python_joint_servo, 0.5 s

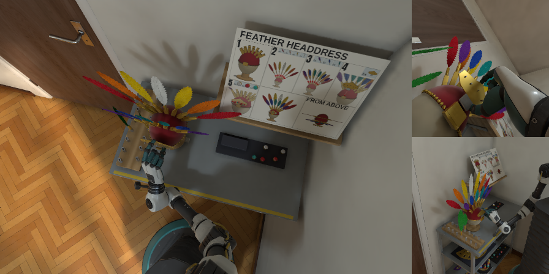R joints -4 11 65 -129 -82 106, 394 -396 221, 27 -96 7, 36 17 92, 40, tips 16 9 125, 16 83 125, 7 45 62, -11 43 56, -22 42 51. Torso joints 449. Base. Camera 115 -297 1171, 16 -23 -96, -80 -60 1
arm.servo_j([-0.072, 0.194, 1.135, -2.249, -1.428, 1.857])
arm.gripper.move(0.040)
arm.move_thumb(0.016, 0.009, 0.125)
arm.move_index(0.016, 0.083, 0.125)
arm.move_middle(0.007, 0.045, 0.062)
arm.move_ring(-0.011, 0.043, 0.056)
arm.move_little(-0.022, 0.042, 0.051)
torso.move(0.449)
base.move(0.000, 0.000, 0.000)

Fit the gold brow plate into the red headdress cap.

arm.servo_j([-0.073, 0.193, 1.107, -2.247, -1.438, 1.890])
arm.gripper.move(0.025)
arm.move_thumb(0.018, 0.036, 0.120)
arm.move_index(0.017, 0.057, 0.121)
arm.move_middle(0.007, 0.044, 0.063)
arm.move_ring(-0.010, 0.042, 0.056)
